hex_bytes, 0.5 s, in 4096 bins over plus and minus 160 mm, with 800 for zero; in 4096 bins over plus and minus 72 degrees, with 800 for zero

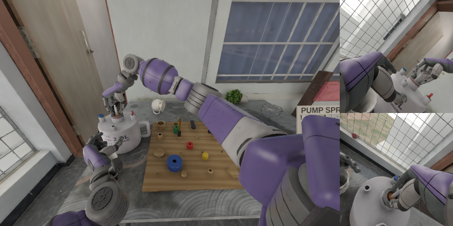R -242 260 455, -2 100 -3, -100 -2 -4, 20, tips 15 27 124, 24 62 126, 6 62 125, -10 43 55. L -219 294 321, 7 13 99, 98 19 -9, 41, tips 15 -8 125, 15 -86 126, 6 -44 75, -10 -40 66. Base. Head -48 31. Camera 442, 0 51 86, 100 0 0

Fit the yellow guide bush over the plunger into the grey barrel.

800800800800800800A787FE7D48007FF85D7FF80D8687FF8007EF86B80080080080080080092A800800800800800800800800800800800800800800800800800
